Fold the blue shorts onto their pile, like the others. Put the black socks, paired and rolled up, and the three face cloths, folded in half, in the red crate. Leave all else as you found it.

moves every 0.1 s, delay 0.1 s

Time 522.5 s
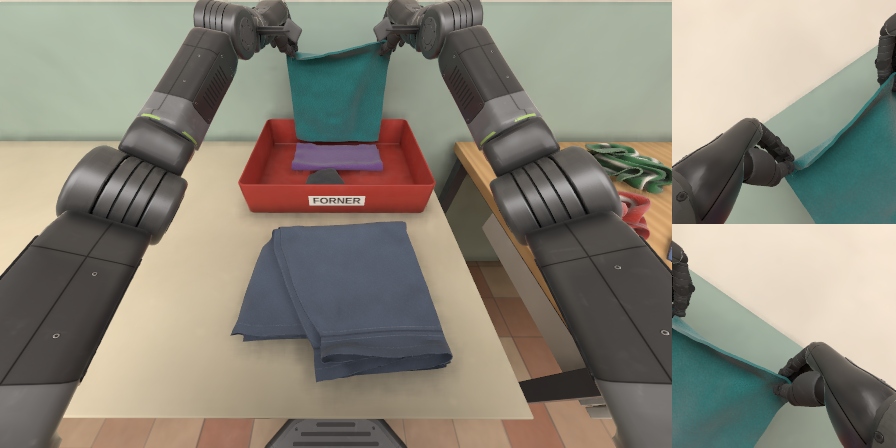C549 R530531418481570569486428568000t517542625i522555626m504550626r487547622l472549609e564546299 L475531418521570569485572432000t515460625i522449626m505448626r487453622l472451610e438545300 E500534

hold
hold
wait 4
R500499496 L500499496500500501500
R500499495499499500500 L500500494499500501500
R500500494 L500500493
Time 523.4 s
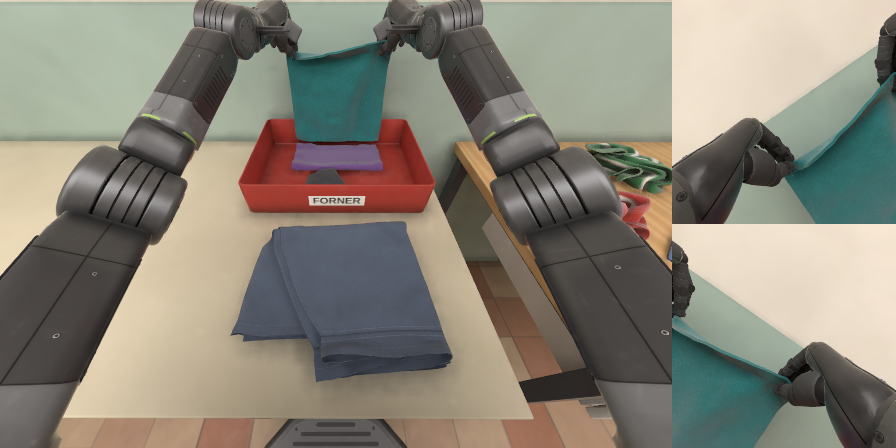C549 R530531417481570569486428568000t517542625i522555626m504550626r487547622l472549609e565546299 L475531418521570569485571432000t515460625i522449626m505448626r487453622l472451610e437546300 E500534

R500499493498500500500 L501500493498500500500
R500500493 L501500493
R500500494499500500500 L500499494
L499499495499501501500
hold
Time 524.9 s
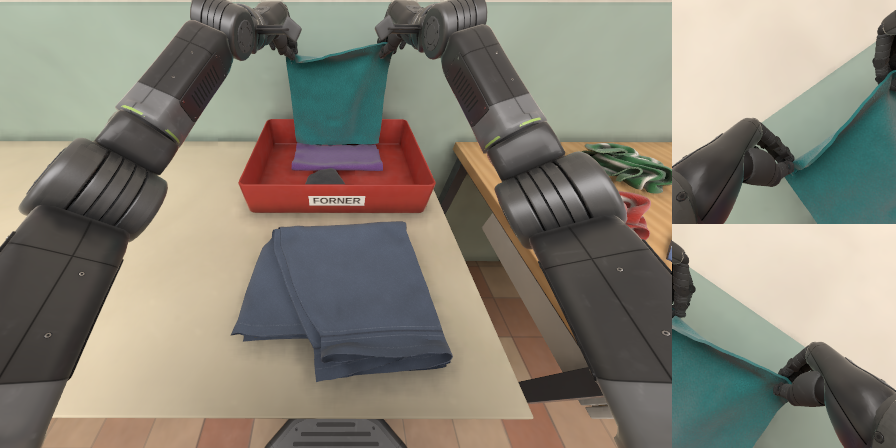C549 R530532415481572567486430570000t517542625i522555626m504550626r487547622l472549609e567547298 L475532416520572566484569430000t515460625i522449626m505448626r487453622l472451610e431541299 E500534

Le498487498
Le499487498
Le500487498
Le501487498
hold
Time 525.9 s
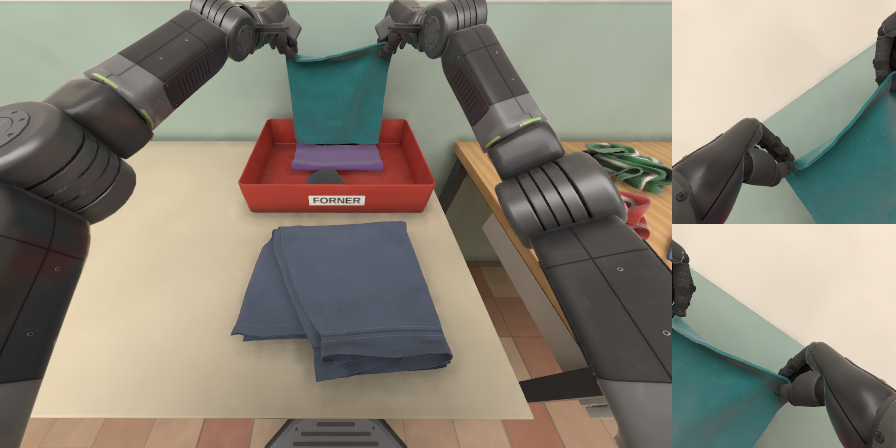C549 R530532415481572567486430570000t517542625i522555626m504550626r487547622l472549609e567546298 L475532416520572566484569430000t515460625i522449626m505448626r487453622l472451610e429533297 E500534

Re507486498
R500498497e505487499
Re504488499
Re503487498
Re502487498
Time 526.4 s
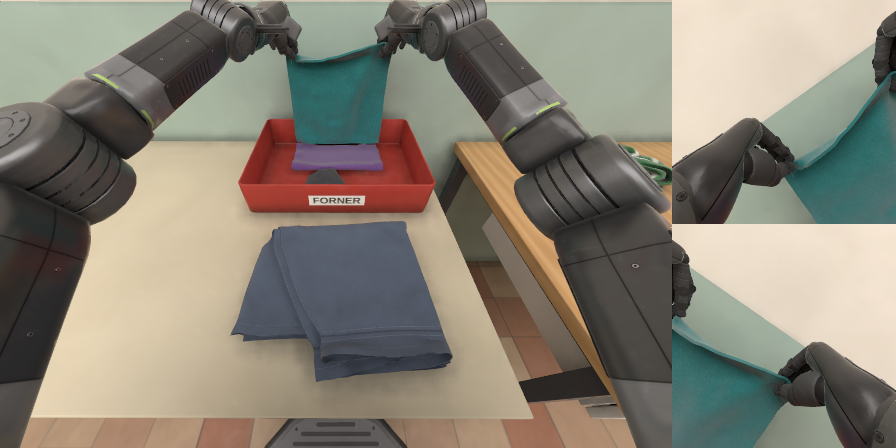C549 R530532415481572567486430570000t517542625i522555626m504550626r487547622l472549609e572539297 L475532416520572566484569430000t515460625i522449626m505448626r487453622l472451610e429533297 E500534

Re500487499
Re499487499
Re499488498
hold
L500499498
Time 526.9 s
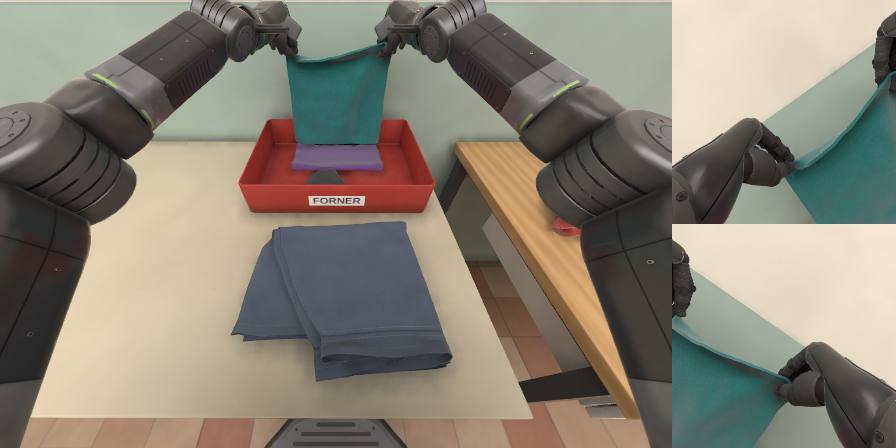C549 R530532415481571567486430570000t517542625i522555626m504550626r487547622l472549609e573533295 L475532416520572566484569430000t515460625i522449626m505448626r487453622l472451610e429533297 E500534

hold
hold
hold
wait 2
R500502494499500499500 L500502493
R500506490498500499500 L499506489499500500500
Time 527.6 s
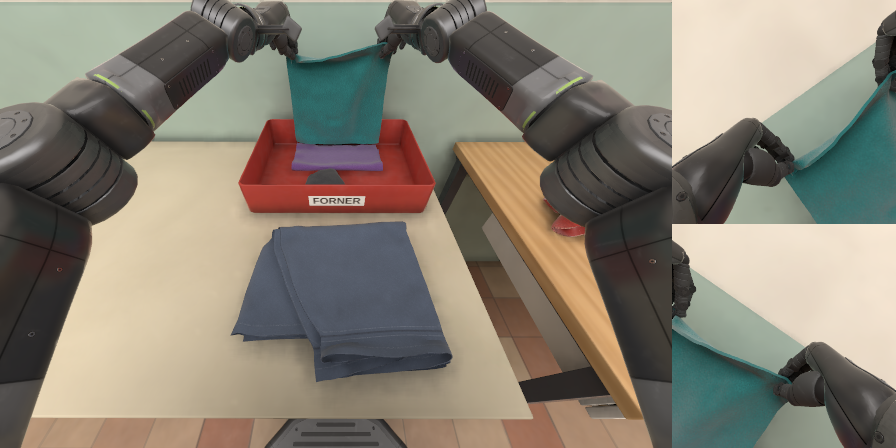C549 R530532415481572567486431571000t517542625i522555626m504550626r487547622l472549609e574534295 L475532415520572566484569430000t515460625i522449626m505448626r487453622l472451610e428533297 E500534

R499509486498500499500 L499509486498500500500e485500497
R499510484498500499500 L500510485498500500500
R500512483497500499500 L500511483497500501500
R500513482496500499500 L500514482496500501500
R500515481496500499500e516502494 L500515481496500501500
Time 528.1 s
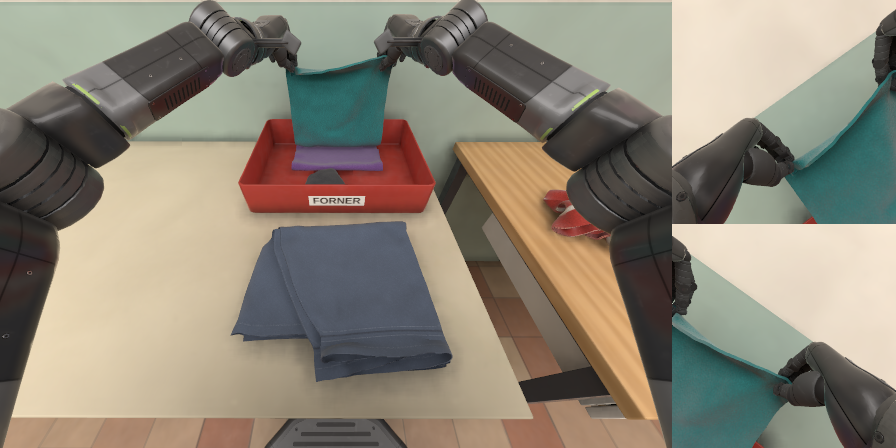C549 R529539406483576563485435574000t517542625i522555626m504550626r487547622l472549609e582535293 L474539407519576562483565426000t515460625i522449626m505448626r487453622l472451610e418534295 E500534

R500515481496500499500 L500516480496500501500
R500516480496500499500 L500516480496500501500
R499517480495500499500 L500517480495500501500
R500518481494500499500 L500518481495500501500
R499518481494500499500 L500518482495500501500e490503496
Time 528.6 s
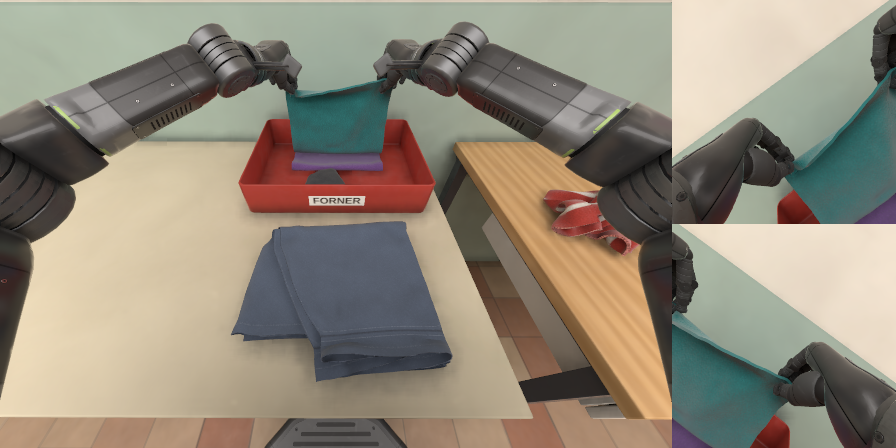C549 R529548398484581557484441579000t517542625i522555626m504550626r487547622l472549609e591537290 L474548398518580557482560422000t515460625i522449626m505448626r487453622l472451610e410537292 E500534

R500518482495500499500 L500518482494500501500e492500496
R500518483495500499500 L501517482494501501500
R500516484495499499500 L500516484495500501500
R499517484495499499500 L500517485496500501500
R500515486496500499500 L500515487497500501500
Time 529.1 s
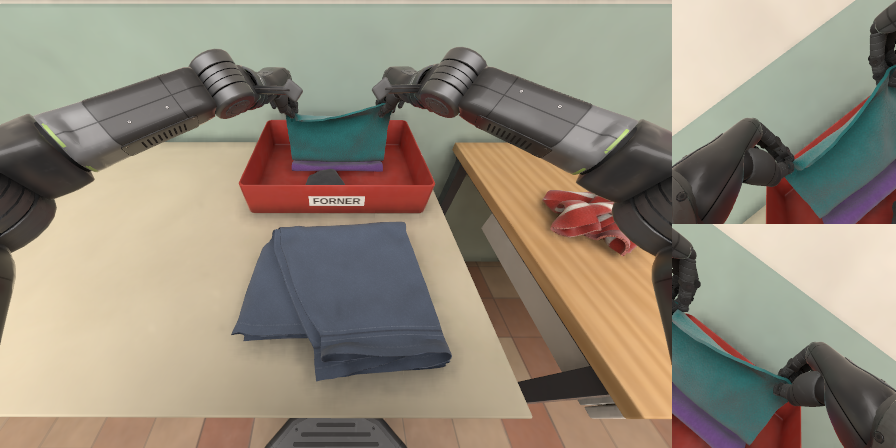C549 R529558389485585550483448584000t517542625i522554626m504550626r487547622l472549609e596540288 L474558390517585550481553417000t515460625i522449626m505448626r487453622l472451610e405538290 E500534

R500513488 L500513487497500501500
R500511489498500500500 L500511489497500501500
R500510491497500500500 L500510491497500500500
R500508498 L500508498498500500500
R500507504499500499500 L500507504
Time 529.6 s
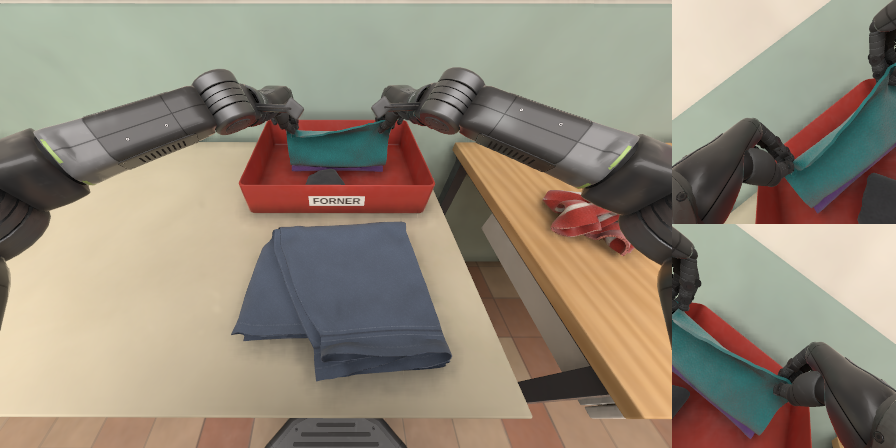C549 R529564385485588546483452586000t517542625i522554626m504550626r487547622l472549609e598542287 L474564386516587546481549415000t515460625i522449626m505448626r487453622l472451610e403540289 E500534

R500507509499500499500e492500505 L500507509499500501500
R499507511e490500506 L500508511
R500507513 L501508513499500500500
R500509513500500500500 L500509514
R500511515 L500510515
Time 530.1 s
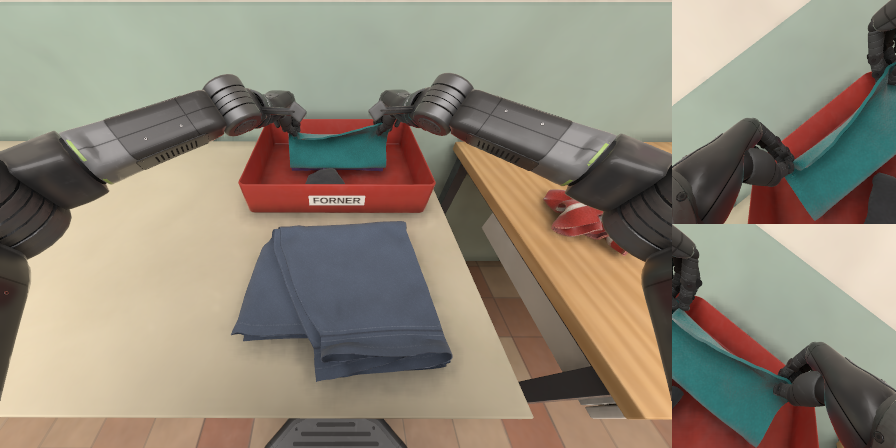C549 R529569392486588545483453587000t517542625i522554626m504550626r487547622l472549609e594543289 L474569393515588545481547414000t515460625i522449626m505448626r487453622l472451610e407542292 E500534

R500511516 L500511516e514504507
R500512516500500500500 L500511516
R501512515 L500512515
R500513514 L500514514
R500514513 L500514513
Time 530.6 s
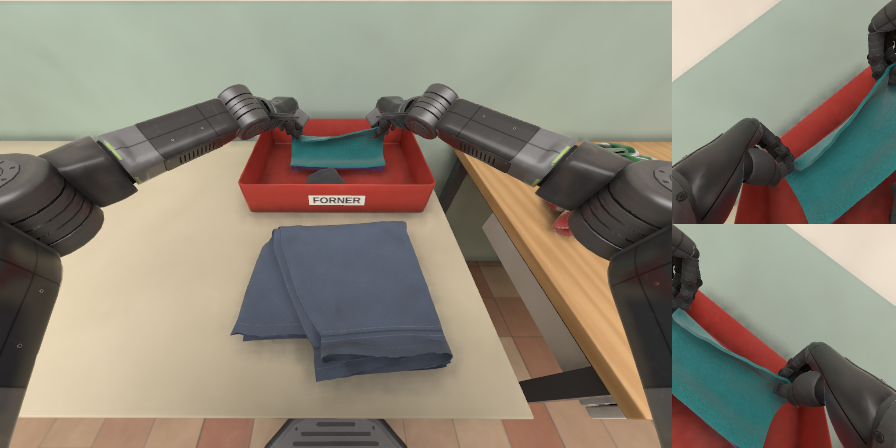C549 R529576400486588545483454587000t517542625i522554626m504550626r487547622l472549609e587547293 L474576401515588544481547414000t515460625i522449626m505448626r487453622l472451610e414545295 E500534

R500514512 L500514512
R500514510 L500514510
R500513509 L500513509
R500511508 L500511508
R500510506 L500510506
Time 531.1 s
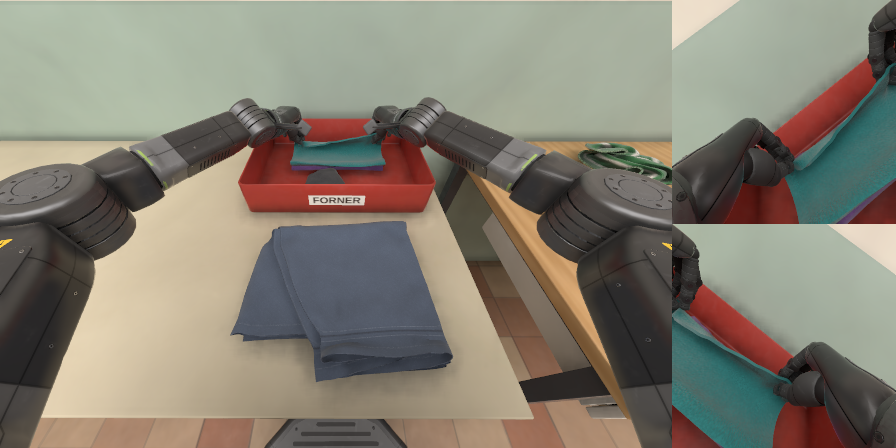C549 R530583406486588545483453587000t517542625i522554626m504550626r487547622l472549609e581551295 L475583407515588545481547414000t515460625i522449626m505448626r487453622l472451610e420550297 E500534

R500508504 L500508504
R500504502
L500500499
hold
hold
hold
